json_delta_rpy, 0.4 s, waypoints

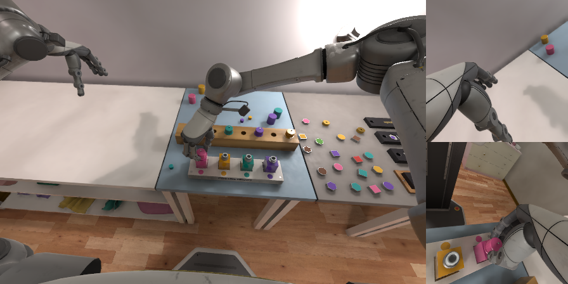R 450 71 90, 1 -1 -100, -72 69 -1, 21, tips 15 30 134, 26 67 135, 7 67 135, -11 47 60. L 608 440 235, 0 0 -100, -100 0 0, 104, tips 9 10 133, 25 -112 135, 6 -113 135, -11 -113 131. Base. Camera 132 8 534, 64 5 -77, 7 -100 0

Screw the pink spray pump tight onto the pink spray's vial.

{"right": {"position": {"x": -0.8, "y": -0.8, "z": -2.0}, "rotation": {"roll": 0.6, "pitch": 0.3, "yaw": -43.9}, "grip": 0.06, "thumb": {"thumb_x": 2.0, "thumb_y": 20.7, "thumb_z": -6.0}, "index": {"index_x": -1.8, "index_y": -9.9, "index_z": -3.0}, "middle": {"middle_x": -0.8, "middle_y": -9.9, "middle_z": -3.7}, "ring": {"ring_x": 0.0, "ring_y": -0.7, "ring_z": 0.3}}, "left": {"position": {"x": 0.2, "y": 0.2, "z": -0.3}, "rotation": {"roll": 0.1, "pitch": 0.0, "yaw": 0.0}}, "base": {"forward": 0.0, "left": -0.1, "turn_left": 0.0}}
